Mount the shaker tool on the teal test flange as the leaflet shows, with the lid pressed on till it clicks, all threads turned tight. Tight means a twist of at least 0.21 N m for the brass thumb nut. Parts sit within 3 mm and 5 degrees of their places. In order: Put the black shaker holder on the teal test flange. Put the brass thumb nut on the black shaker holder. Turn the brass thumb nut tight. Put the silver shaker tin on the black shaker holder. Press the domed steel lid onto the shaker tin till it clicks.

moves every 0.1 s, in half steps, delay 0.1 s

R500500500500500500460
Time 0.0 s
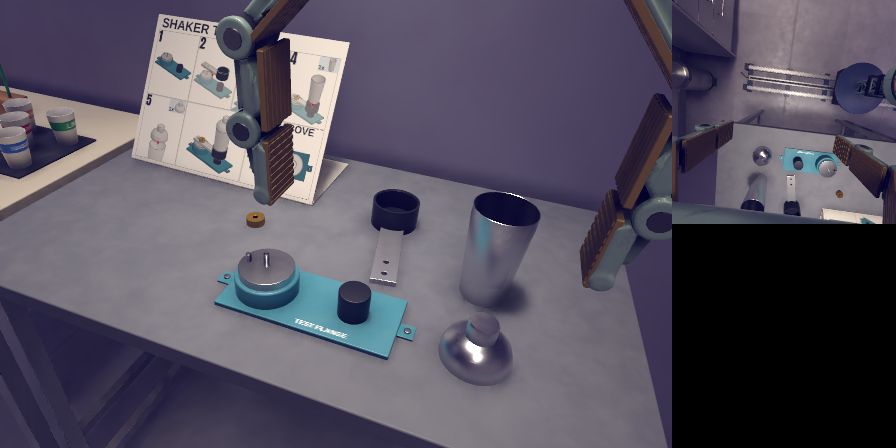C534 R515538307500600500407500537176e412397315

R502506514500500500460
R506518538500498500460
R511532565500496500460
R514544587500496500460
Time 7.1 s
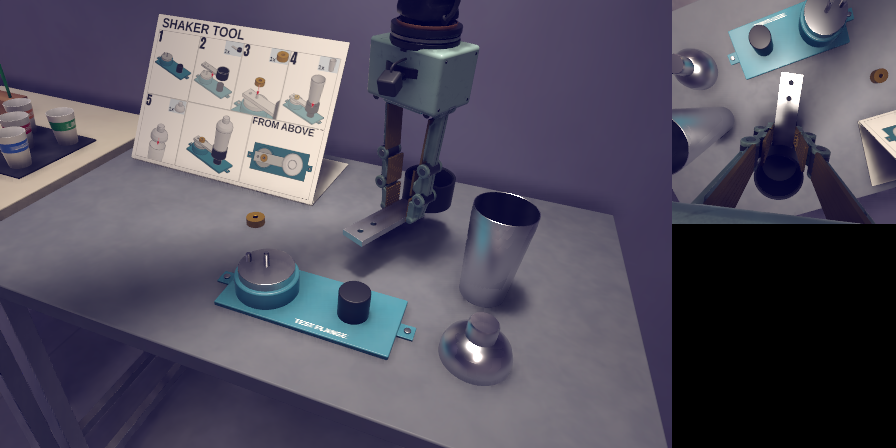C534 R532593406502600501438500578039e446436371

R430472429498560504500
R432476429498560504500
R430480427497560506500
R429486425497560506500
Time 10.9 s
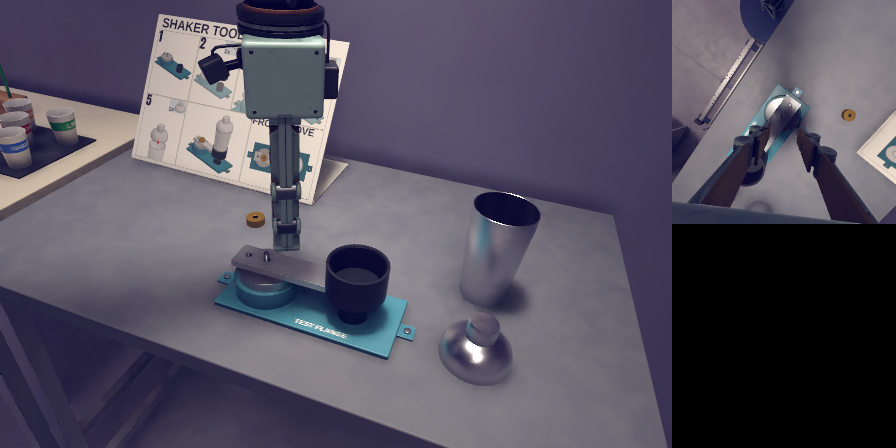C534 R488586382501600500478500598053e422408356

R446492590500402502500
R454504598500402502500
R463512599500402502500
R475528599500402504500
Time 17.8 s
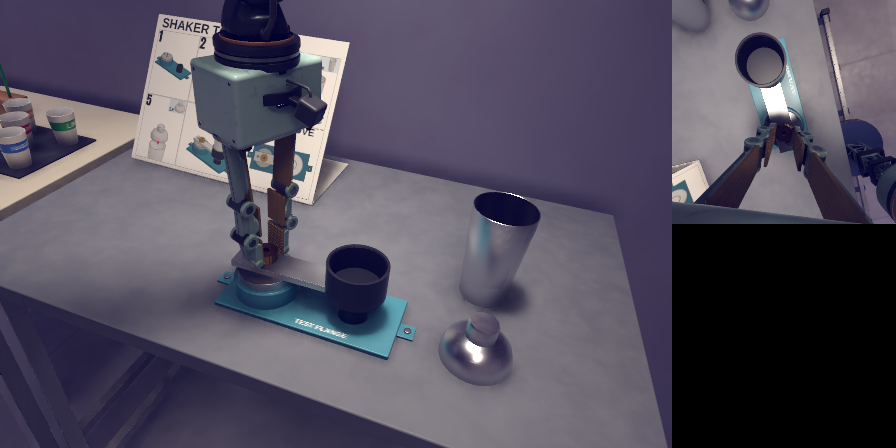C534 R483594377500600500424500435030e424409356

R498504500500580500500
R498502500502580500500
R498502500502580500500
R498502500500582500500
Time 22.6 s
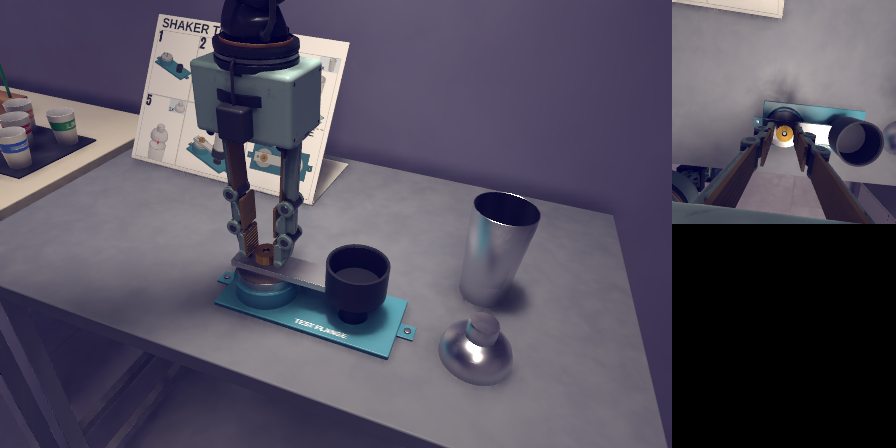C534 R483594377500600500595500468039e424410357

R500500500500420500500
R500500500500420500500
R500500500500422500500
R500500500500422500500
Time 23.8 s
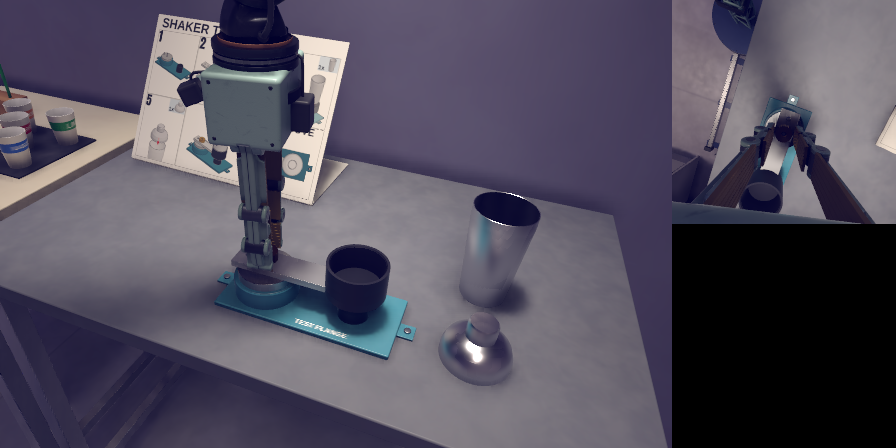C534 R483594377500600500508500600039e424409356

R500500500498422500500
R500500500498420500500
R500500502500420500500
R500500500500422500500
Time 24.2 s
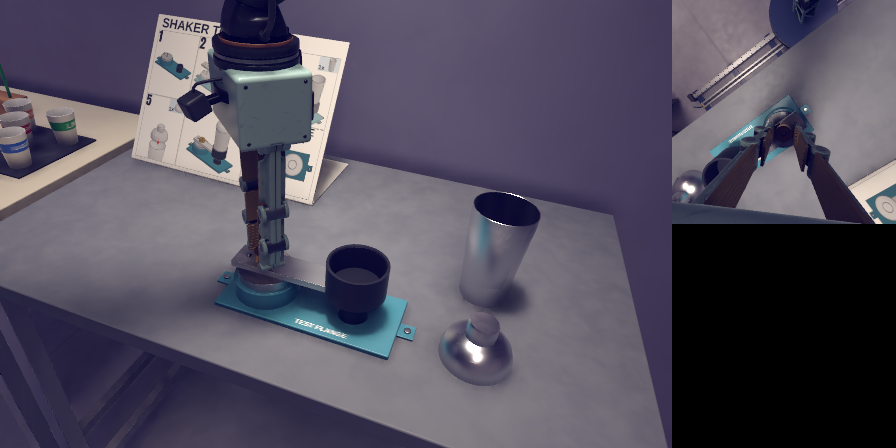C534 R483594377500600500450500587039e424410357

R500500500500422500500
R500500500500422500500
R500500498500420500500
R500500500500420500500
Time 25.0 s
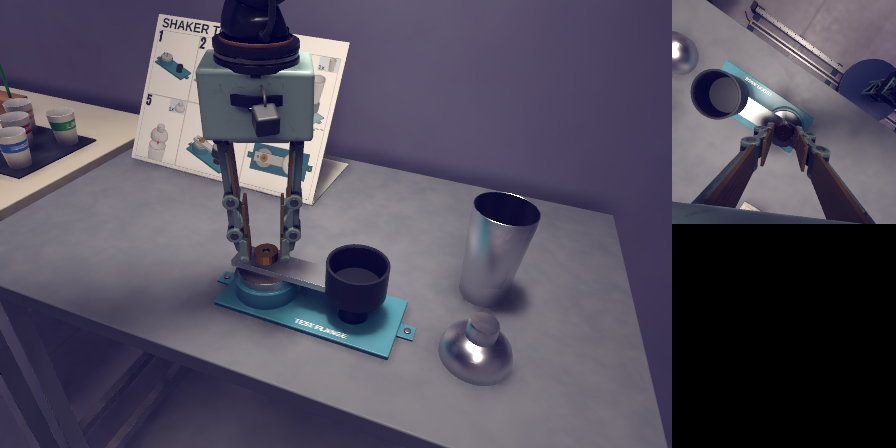C534 R483594377500600500401500485039e424410356

R500500500500422500500
R500500500500422500500
R500500500500422500500
R500500500500420500500
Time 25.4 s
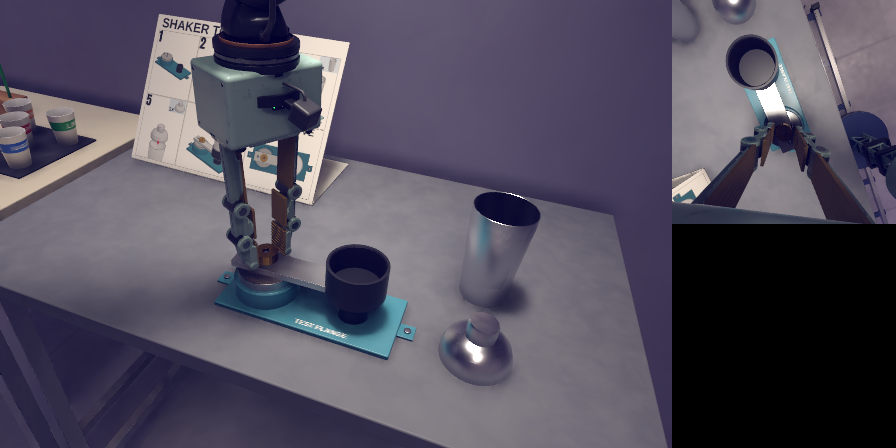C534 R483594377500600500427500431039e424410356

R500500500500420500500
R500500500500422500500
R500500500500422500500
R500500500500426500500
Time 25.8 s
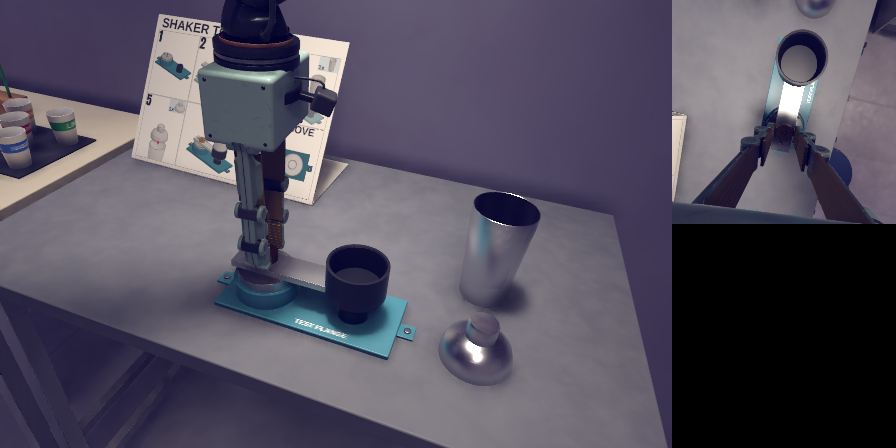C534 R483594377500600500479500402039e424410356

R500500500500454500500
hold
hold
R500500500500500500461
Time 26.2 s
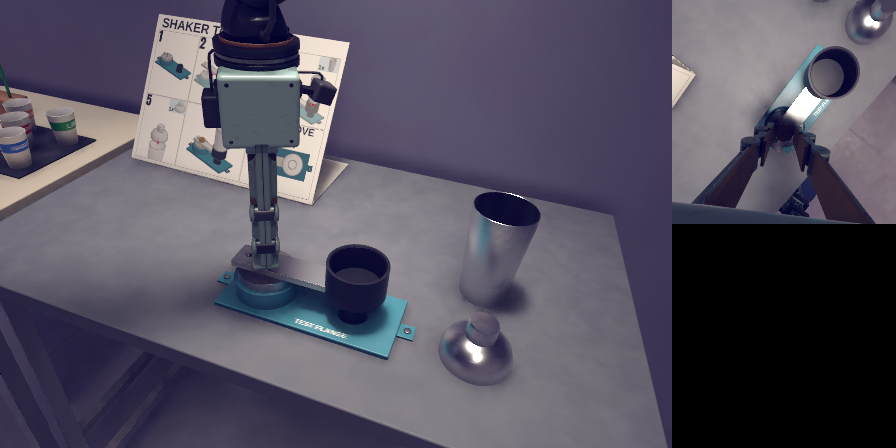C534 R483594377500600500515500401039e424410357

R500500500500500500500
hold
hold
hold
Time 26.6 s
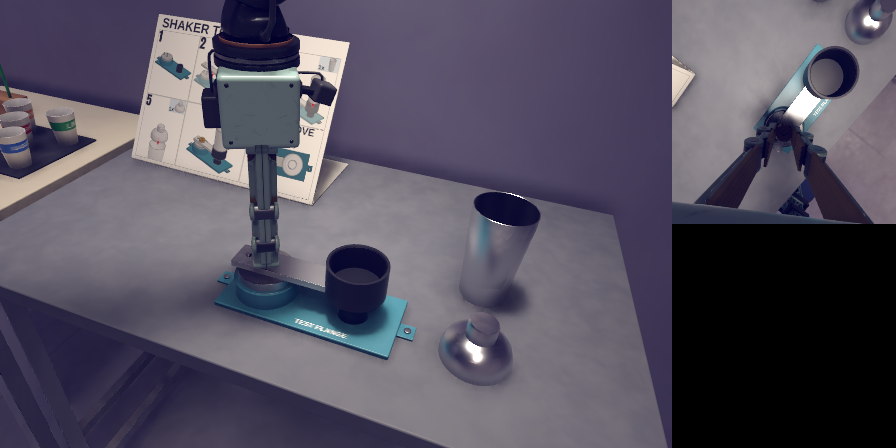C534 R483594377500600500515500401031e424410356

hold
R500500502500534500500
R500500502500568500500
R500500502500580500500
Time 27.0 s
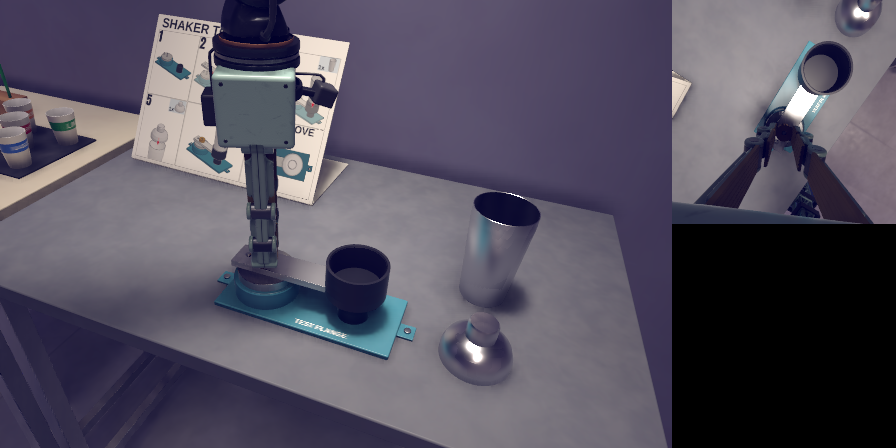C534 R483594377500600500498500400030e424410357

R500500500500580500500
R500500500500580500500
R500500500500580500500
R500500500500580500500
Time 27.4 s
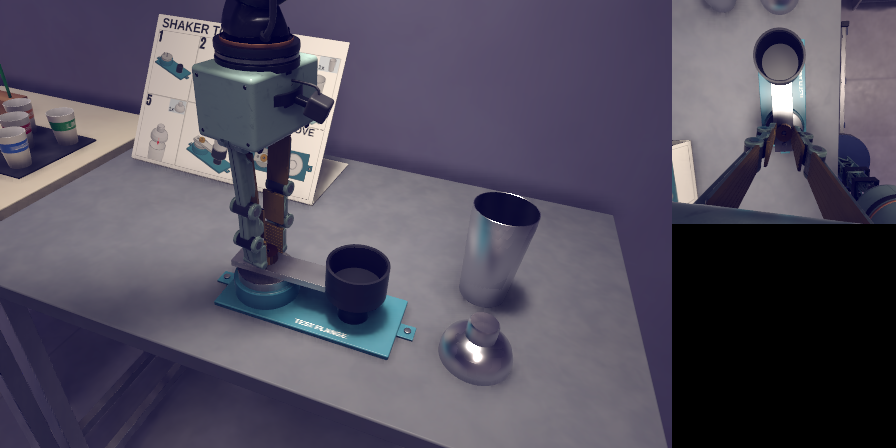C534 R483594377500600500441500419030e424410356

R500500500500580500500
R500500500500580500500
R498500500500580500500
R498500500500578500500
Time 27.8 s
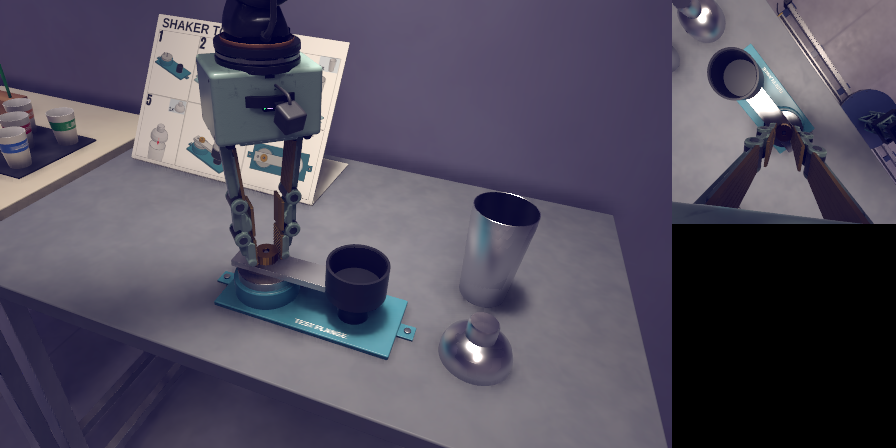C534 R483594377500600500405500467030e424410356

R498500500500578500500
R498500500500580500500
R498500500500580500500
R498500500500578500500
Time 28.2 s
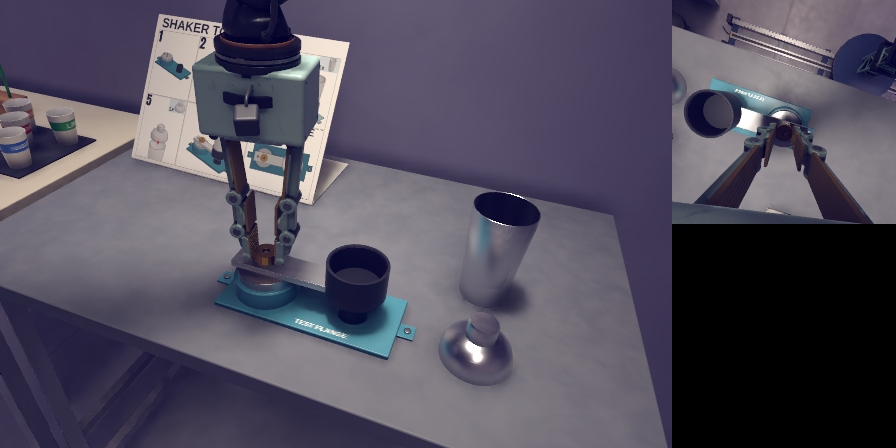C534 R483594378500600500404500527030e424410356

R498500500500578500500
R498500500500580500500
R498500500500580500500
R496500500500580500500
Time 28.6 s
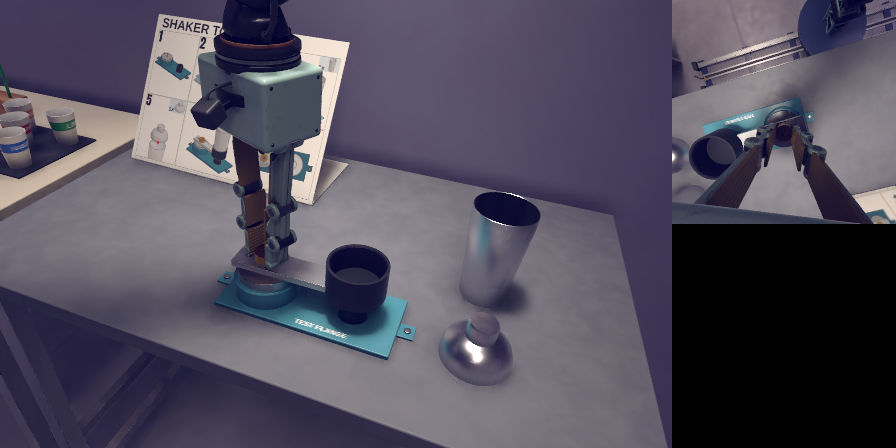C534 R483594377500600500436500577030e424410356

R496498500500578500500
R496498500500578500500
R496498500500580502500
R496498500500580502500
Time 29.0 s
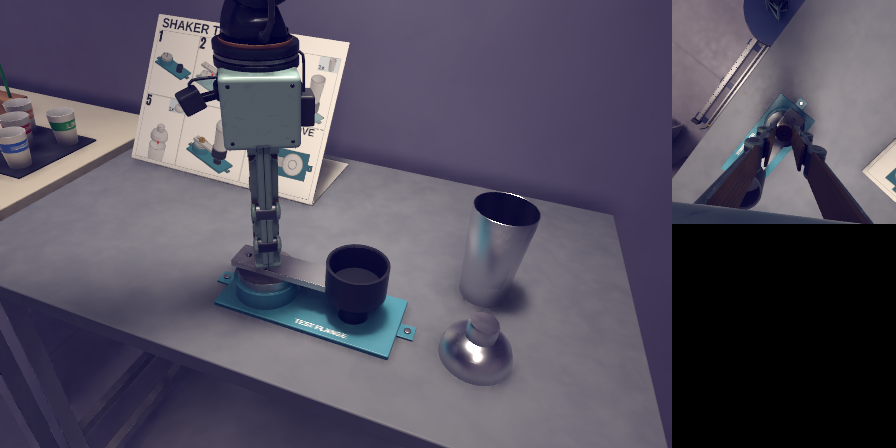C534 R483595377501600500490500600030e424410356

R496498500500578502500
R496498502500578502500
R496498502500580502500
R496498502500580500500
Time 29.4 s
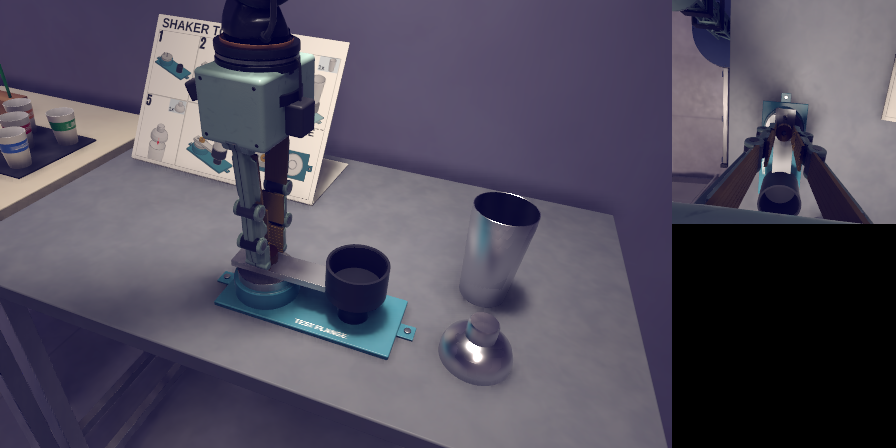C534 R483595377500600500549500587030e424410356

R496498502500578500500
R498498502502578502500
R498498502504580502500
R498498502502580500500
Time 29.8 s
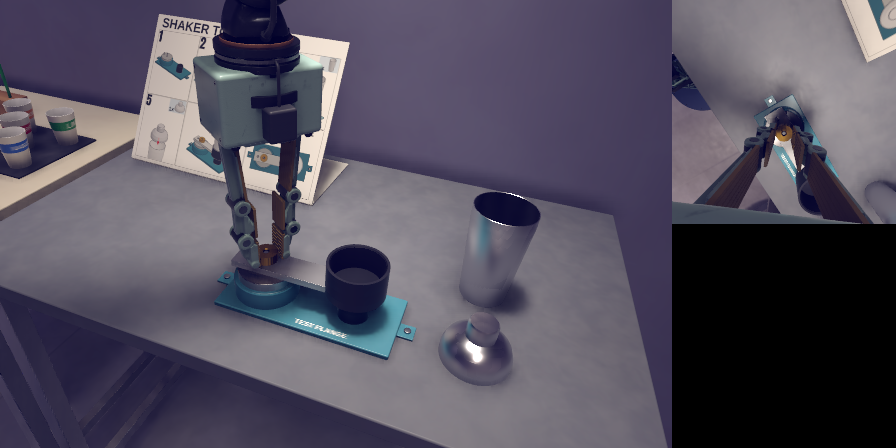C534 R483595377500600500590500545030e424410357

R498498502500580500500
R498498502500578500500
R498498502502578500500
R498498502502580500500
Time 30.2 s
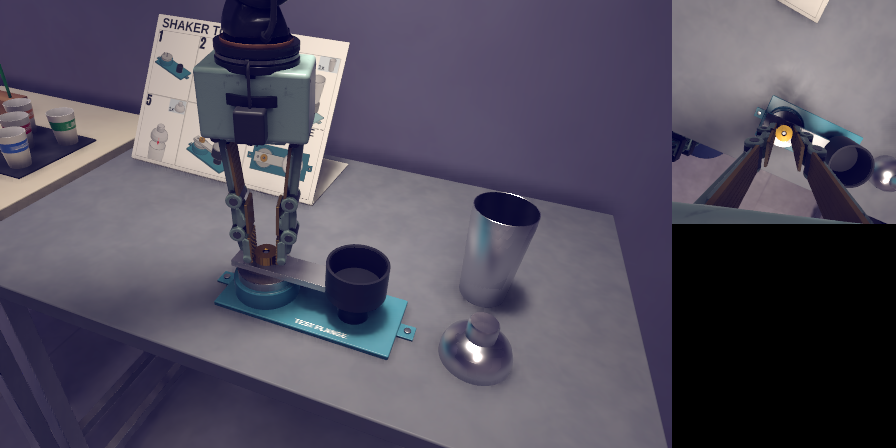C534 R483595377500600499599500486030e424410357

R498498502502580500500
R498498502502578500500
R498498502500578500500
R498498502500574502510
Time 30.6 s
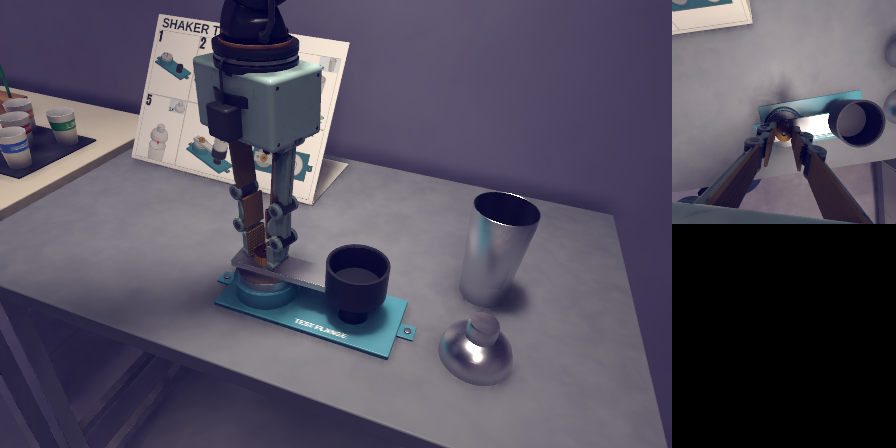C534 R483595377500600500574500432030e424410356

R498498502500546500508
R498498502502516500500
hold
hold
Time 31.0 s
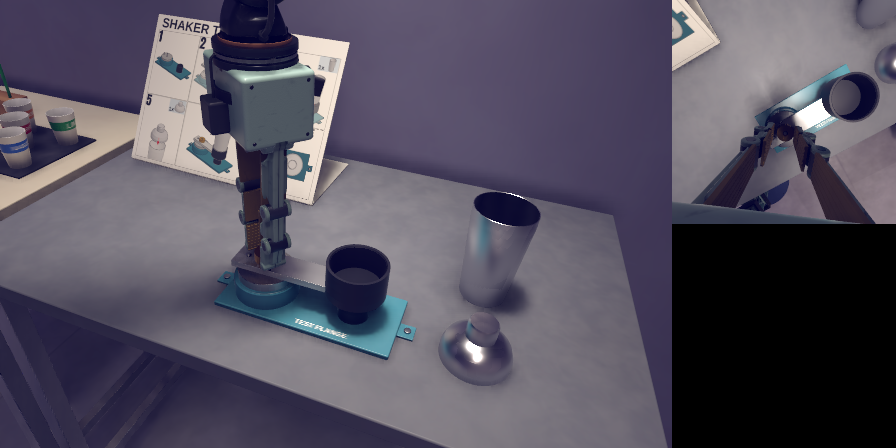C534 R483594378500600500551500414039e424410357

hold
hold
R502500500500466500500
R500500500500432500500
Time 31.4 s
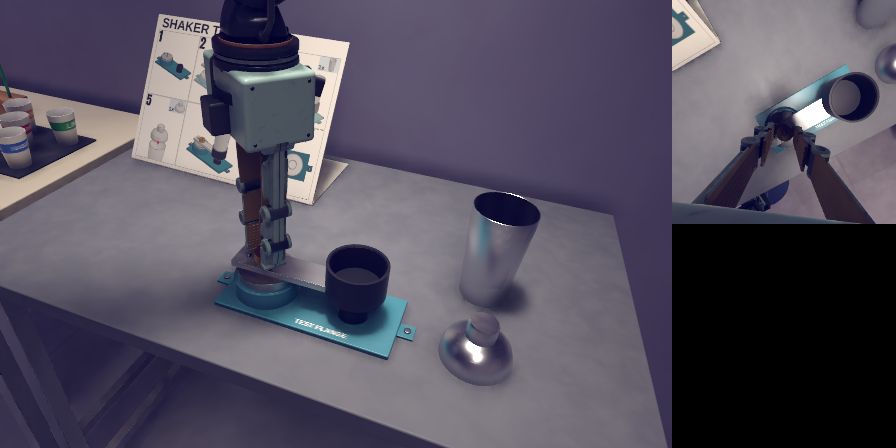C534 R483594378500600500554500416039e424410356

R500500500500420500500
R500500500500420500500
R500500500500420500500
R500500500500422500500
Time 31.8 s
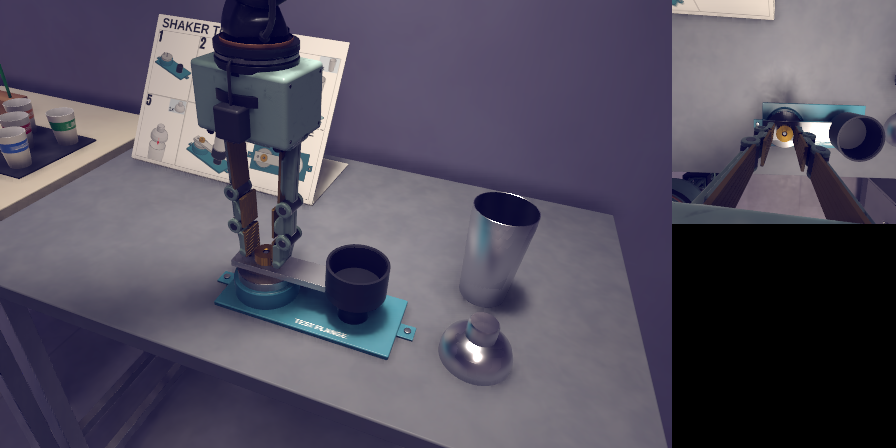C534 R483594377500600500592500461038e424410356

R500500500500422500500
R500500500500420500500
R500500500500420500500
R500500500500422500500
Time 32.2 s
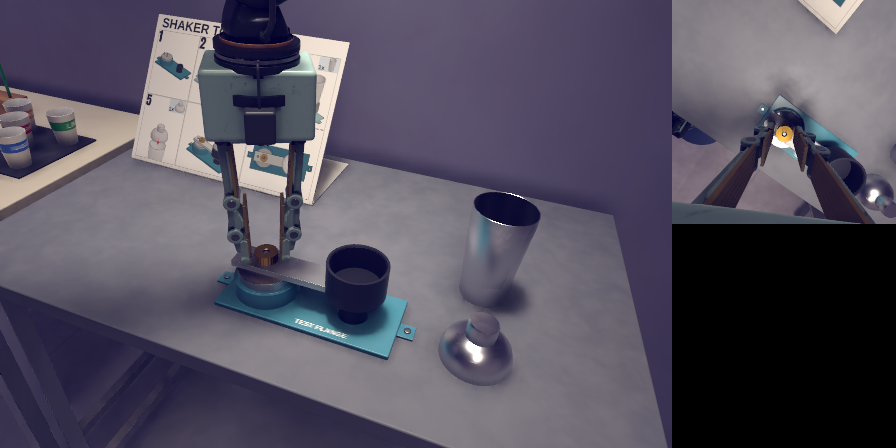C534 R483594377500600500598500520038e424410356

R500500500500422500500
R500500500500422500500
R500500500500420500500
R500500500500420500500
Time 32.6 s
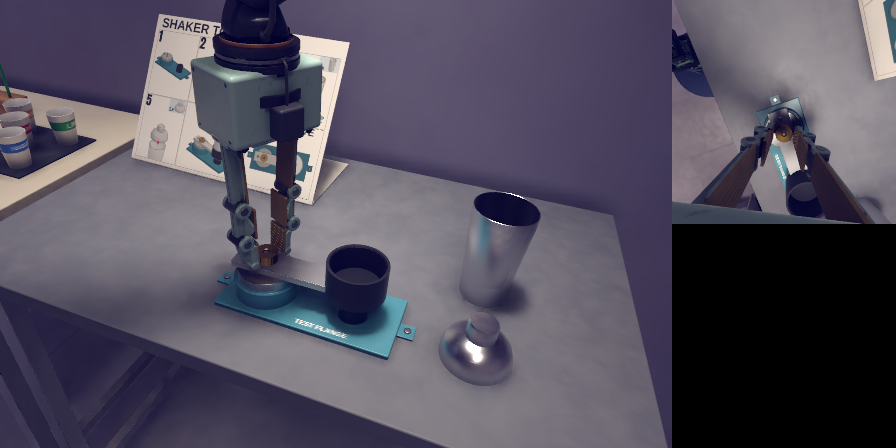C534 R483594377500600500569500572038e424410356

R500500500500422500500
R500500500500422500500
R500500500500420500500
R500500500500420500500
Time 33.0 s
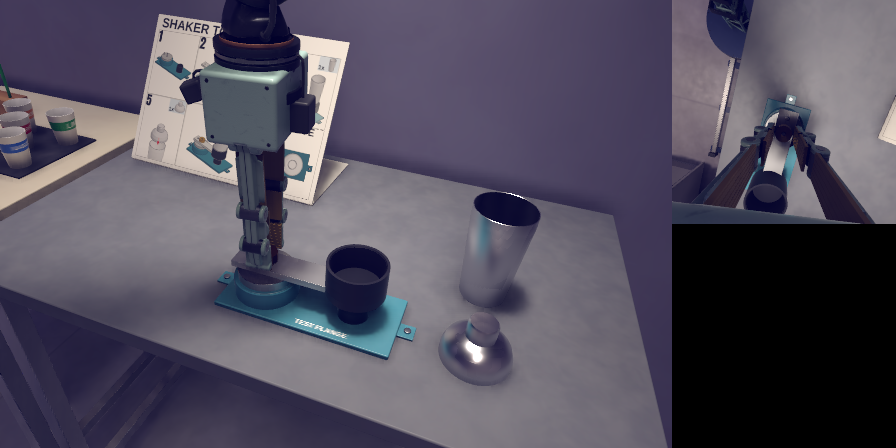C534 R483594378500600500516500599038e424410356

R500500500500422500500
R500500500500422500500
R500500500500420500500
R500500500500420500500
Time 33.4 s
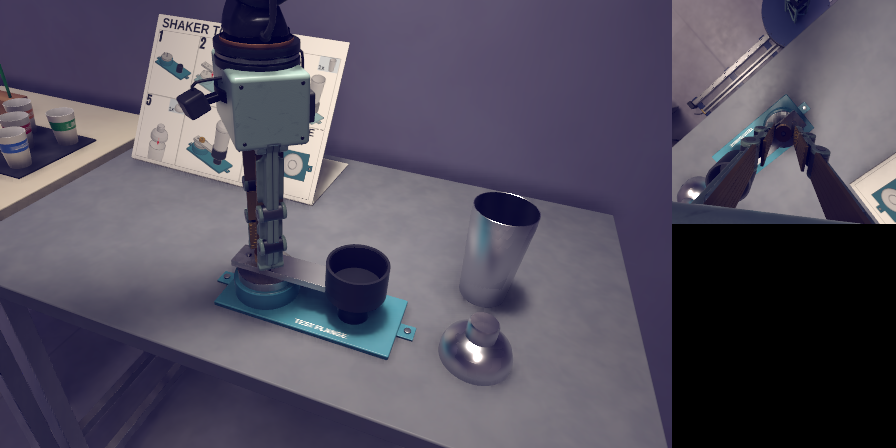C534 R483594378500600500457500590038e424410356

R500500500500422500500
R500500500500422500500
R500500500500422500500
R500500500500420500500
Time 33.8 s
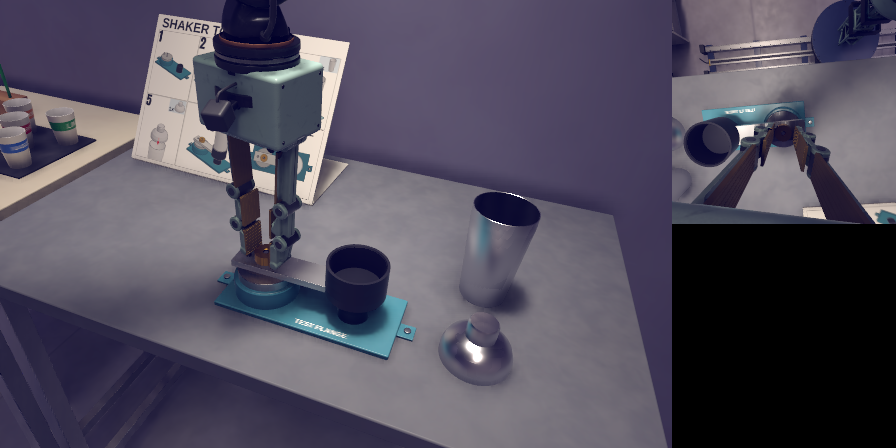C534 R483594378500600500414500550038e424410356

R500500500500420500500
R500500500500422500500
R500500500500422500500
R500500500500420500500
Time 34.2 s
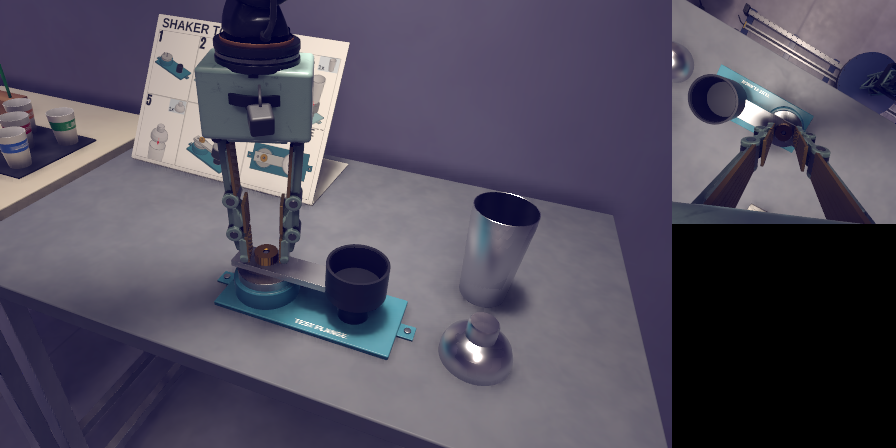C534 R483594378500600500400500493038e424410357

R500500500500420500500
R500500500500422500500
R500500500500422500500
R500500500500420500500
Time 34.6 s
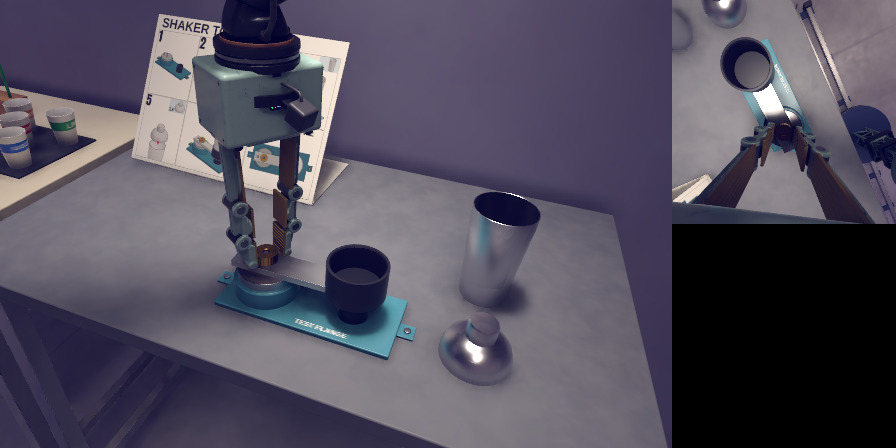C534 R483594378500600500422500437038e424410357

R500500500500420500500
R500500500500422500500
R500500500500422500500
R500500498500422500500
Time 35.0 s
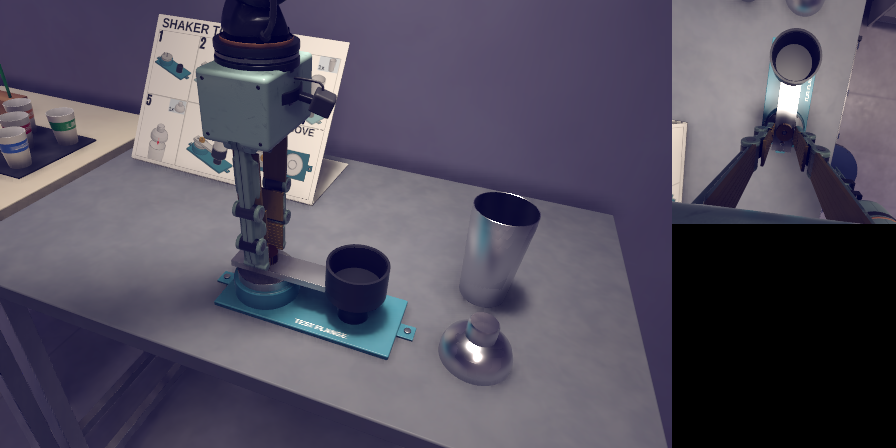C534 R483594378500600500472500404038e424410357

R500500498500426500500
R500500500500454500500
hold
hold
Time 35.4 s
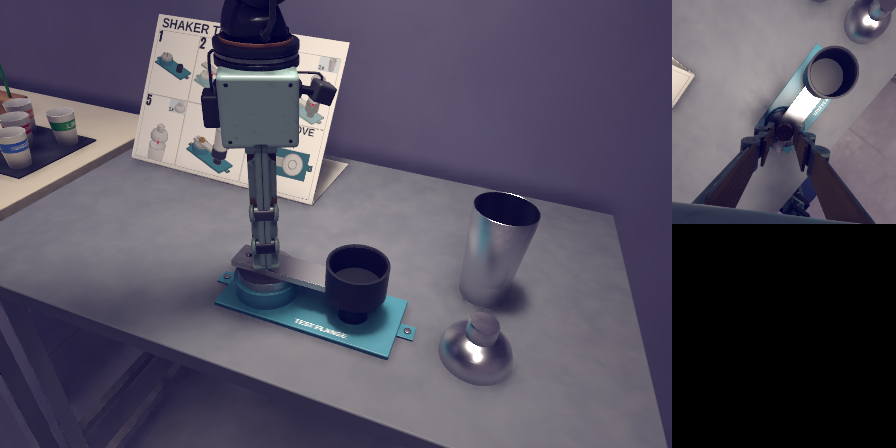C534 R483594378500600500515500401039e424410357

R500500500500500500461
hold
hold
hold
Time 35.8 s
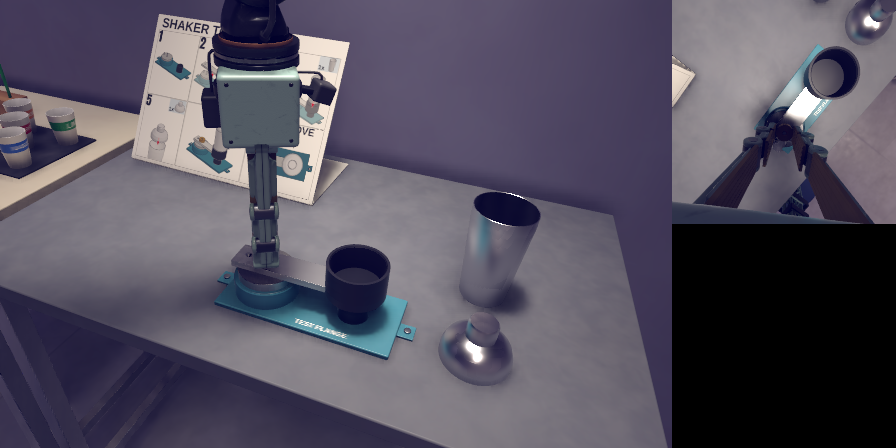C534 R483594377500600499515499401030e424410357

hold
hold
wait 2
R500500502502534500500
R500500502502568500500
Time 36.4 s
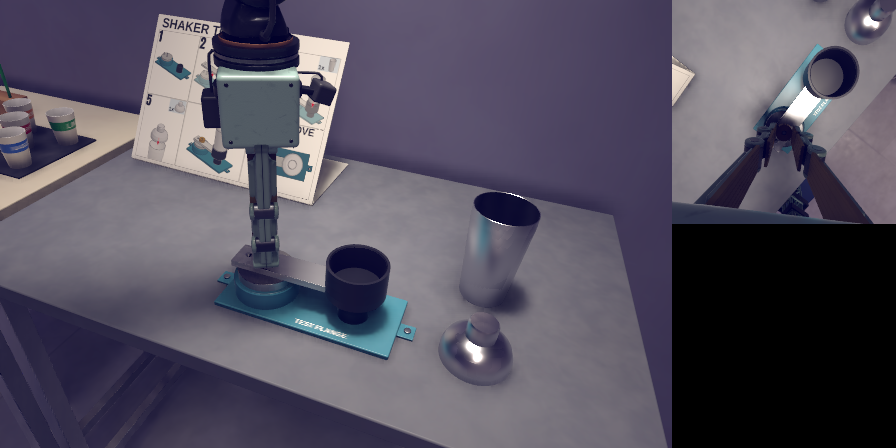C534 R483594377500600499515499401030e424410357

R500500502500580500500
R500500502500580500500
R500500500502580500500
R500500500502580500500
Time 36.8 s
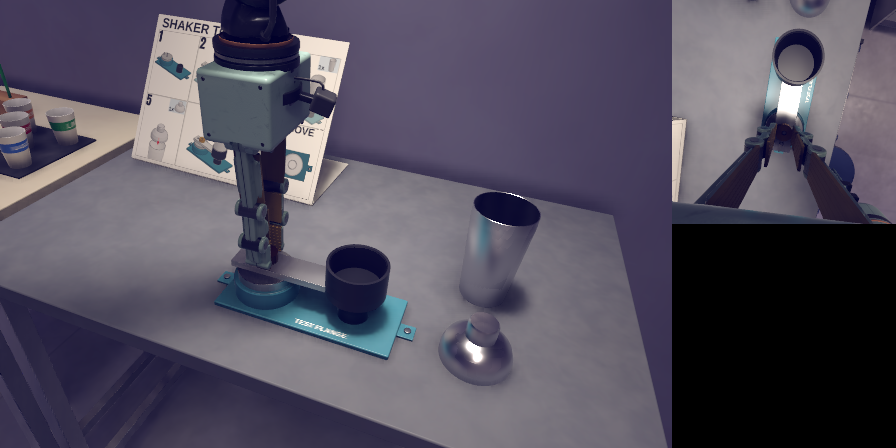C534 R483594377500600500461500408030e424410357

R500500500500580500500
R500500500500578500500
R500500500500578500500
R500500500500580500500
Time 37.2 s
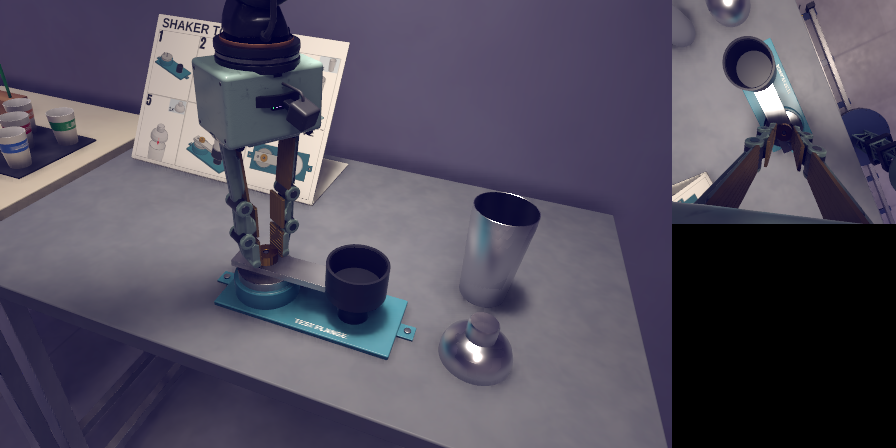C534 R483594378500600500415500447030e424410357

R498500500500580500500
R498498500500578500500
R498498500500580500500
R498498498500580500500
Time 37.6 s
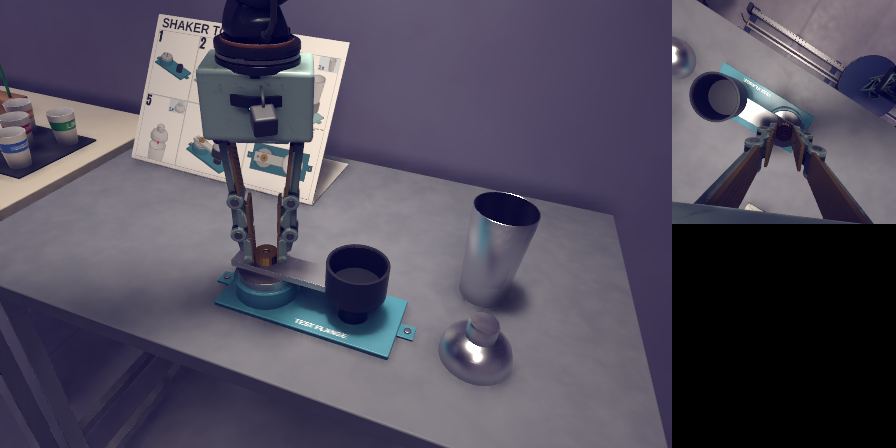C534 R483595378500600500400500504030e424410357

R498498498502580500500
R498498498500580500500
R498498500498578502500
R498498500500578502500
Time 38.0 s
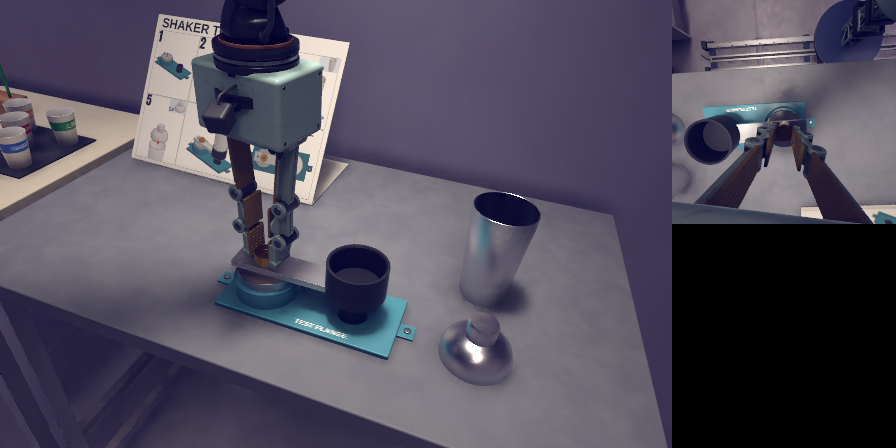C534 R483595377501600500420500560030e424410356

R496498500502580500500
R496498500500580500500
R496498500498580502500
R496498500500580502500
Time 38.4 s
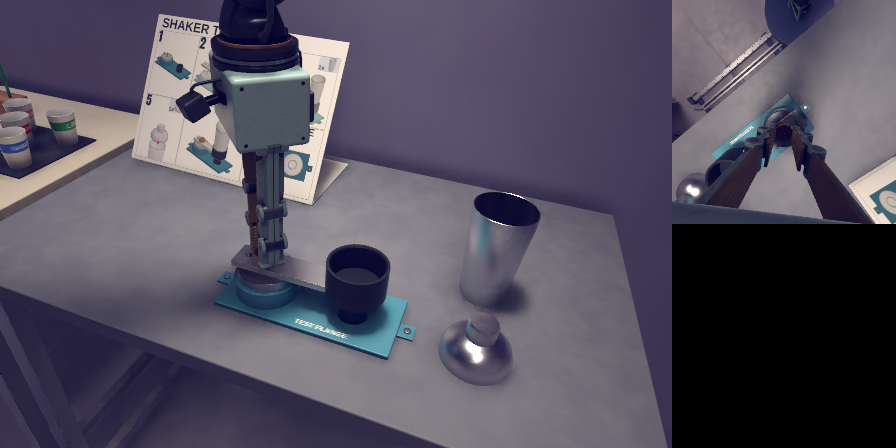C534 R483595377501600500468500595030e424410356

R496498500502578500500
R496498500500578500500
R496498500500580502500
R496498502502580502500
